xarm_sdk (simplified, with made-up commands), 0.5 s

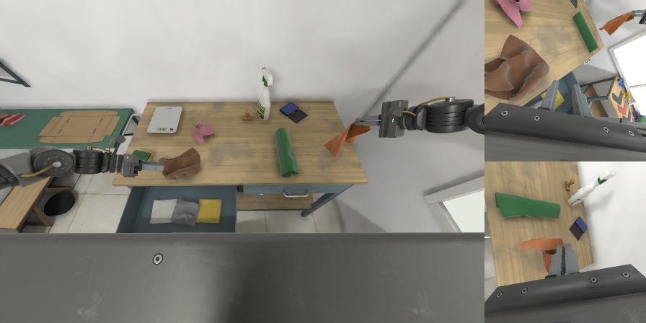R 554 -438 1137, 59 44 -68, 73 5 68, 4. L 432 325 1017, 22 -80 -56, -66 -54 51, 27. Base. Head 0 59. Camera 118 -1 1573, 52 0 -86, 0 -100 0
right.set_servo_cartesian([553.5, -438.0, 1137.3, 135.0, -16.7, 110.3])
right.set_gripper_position(30)
left.set_servo_cartesian([431.6, 325.1, 1016.9, 137.2, -40.7, -19.8])
left.set_gripper_position(207)
base.move(0.0, 0.0, 0.0)
head.move(-0.1, 58.9)

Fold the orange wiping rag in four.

right.set_servo_cartesian([561.0, -392.4, 1234.1, 118.9, -17.4, 120.3])
right.set_gripper_position(46)
left.set_servo_cartesian([482.9, 284.8, 1047.2, 141.0, -58.9, -35.5])
